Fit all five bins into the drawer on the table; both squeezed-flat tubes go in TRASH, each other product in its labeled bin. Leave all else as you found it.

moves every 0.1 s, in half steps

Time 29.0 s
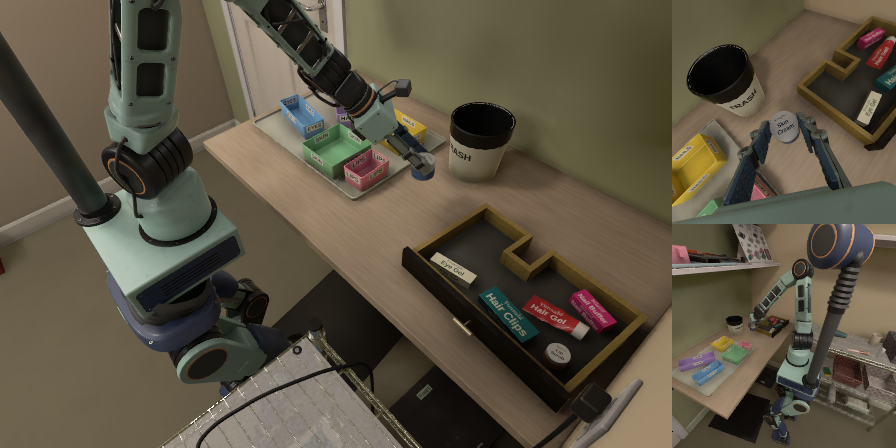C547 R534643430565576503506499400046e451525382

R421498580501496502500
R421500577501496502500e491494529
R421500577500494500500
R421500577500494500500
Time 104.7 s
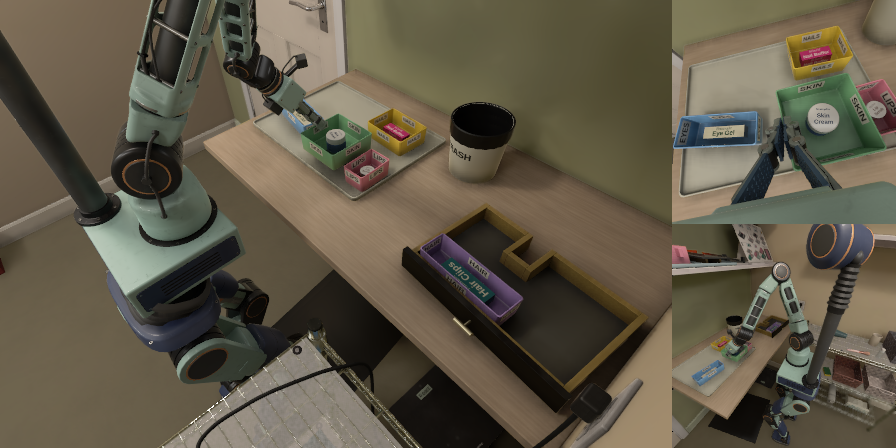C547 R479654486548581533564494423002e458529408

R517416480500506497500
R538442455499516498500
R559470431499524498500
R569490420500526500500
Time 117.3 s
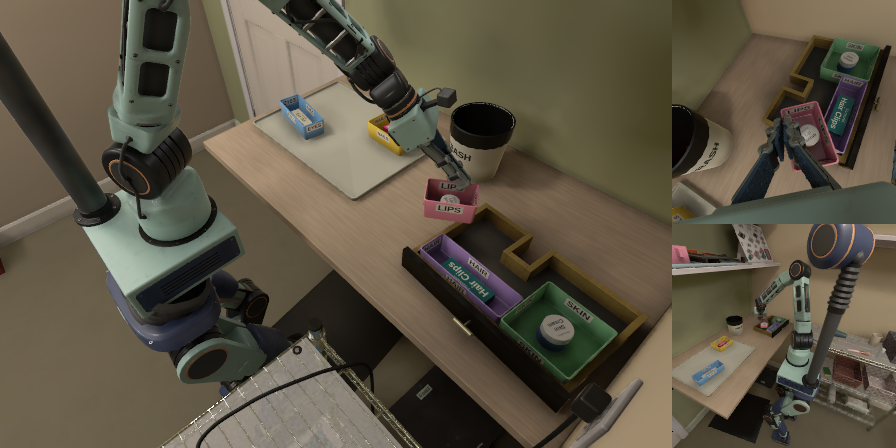C547 R554640403560577478471496404002e455526383

R560498428499538498500
R560498428499536498500e553532482
R557496428500536500500
R557498428500536500500
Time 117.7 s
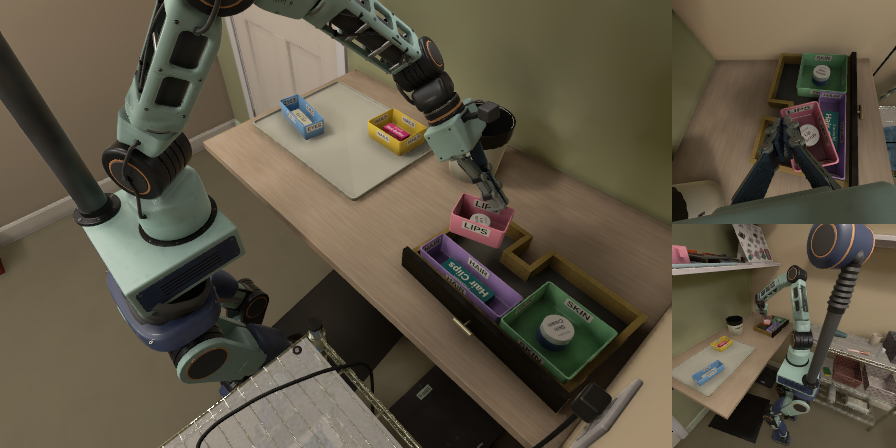C547 R567639387551578463445496416002e466533380

R555504432499536498500
R553512436499538498500
R549524440499536498500
R541532449499532498500
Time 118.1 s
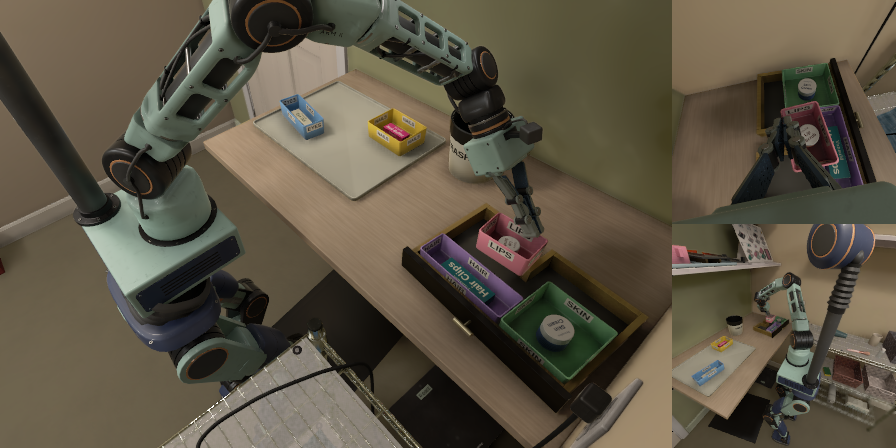C547 R578643374538577450424495435002e479544379

R528530465499524498500
R516522479499516498500
R508510491
R503502497500502500500
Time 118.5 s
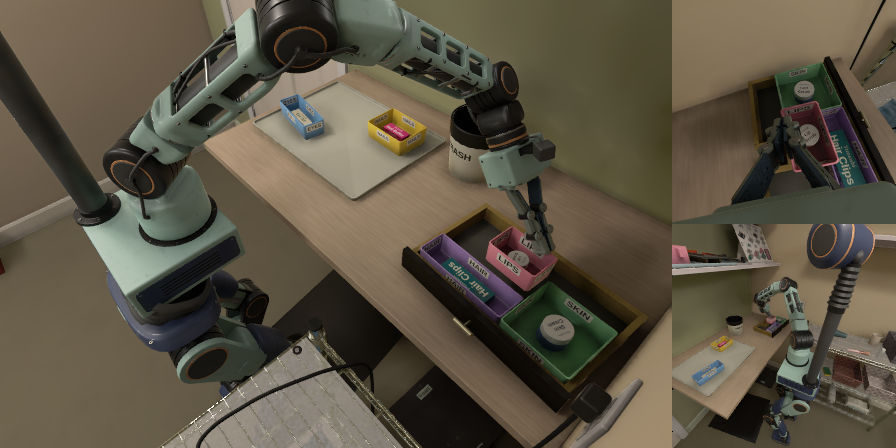C547 R581648370534577446418495443002e486551380

hold
R498500501
hold
R500508500
R500518503498500501500
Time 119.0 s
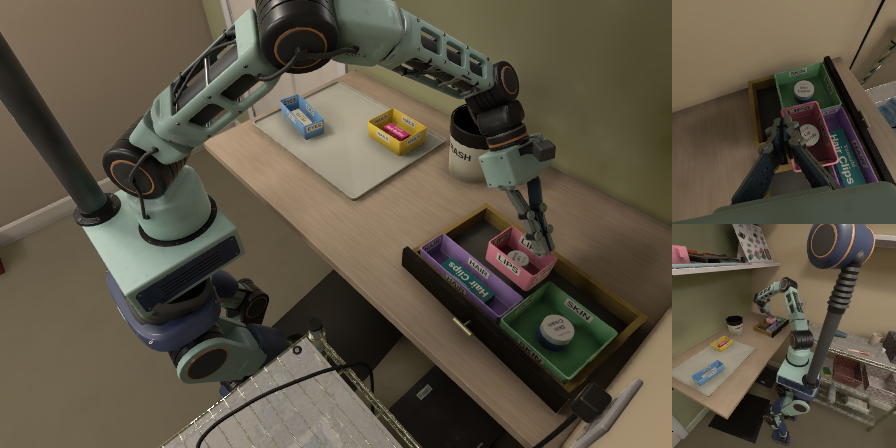C547 R581648370533577446418495443002e486552380

R500528503
R501532502
R500534500e512518495
R500536500
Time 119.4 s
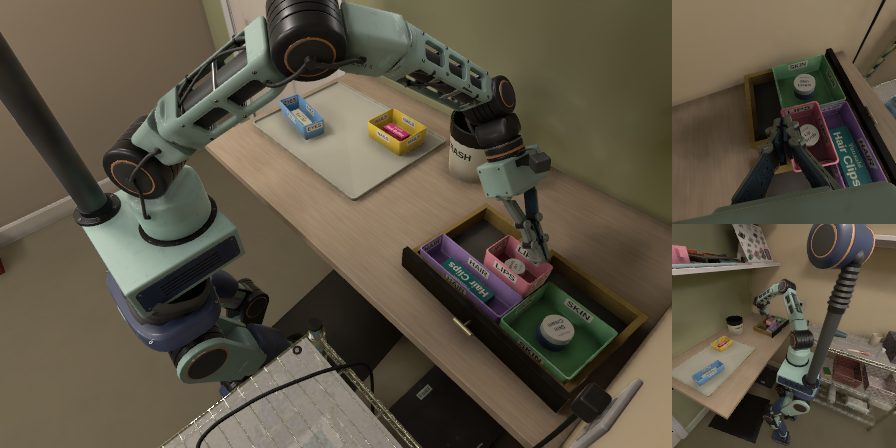C547 R582654370533577445418494443002e489555380

R500534500
R498530501
R497524500
R500520500500500500510
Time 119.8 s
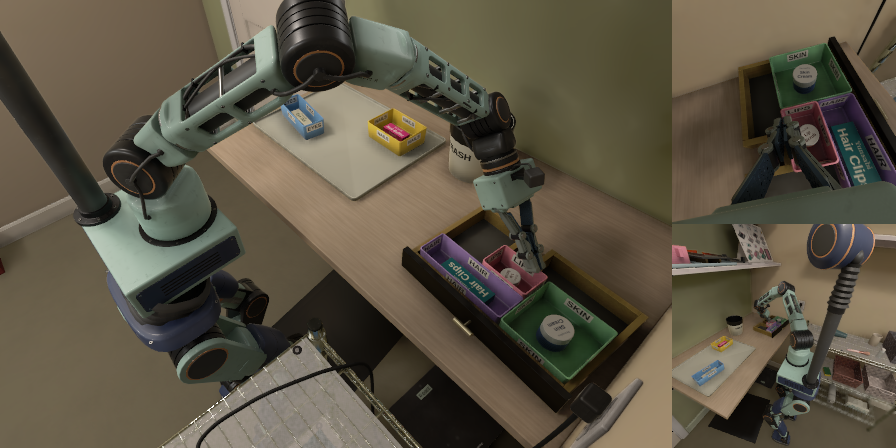C547 R581662370533577445418494443002e491558380

R500512500500500500507
hold
hold
hold
hold
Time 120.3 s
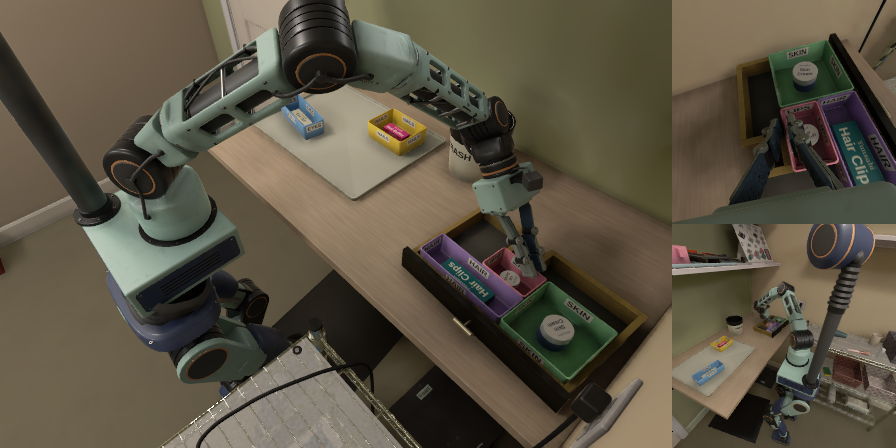C547 R581663370533577445418494443013e491559380

R500488500
R500472503500498500500
R496448511500496500500
R489432525500492500500
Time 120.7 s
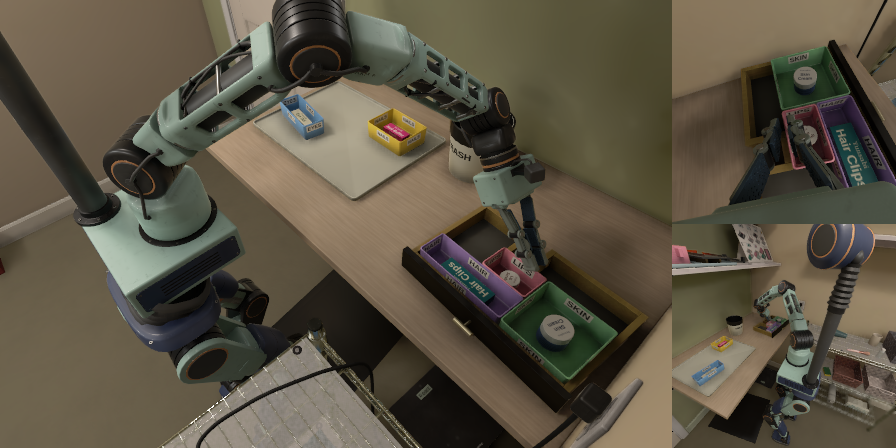C547 R581657371534577446419495442013e489556380

R476446555500482500500
R462474585500472500500
R456492600500466500500e466460516
R455496601500466500500
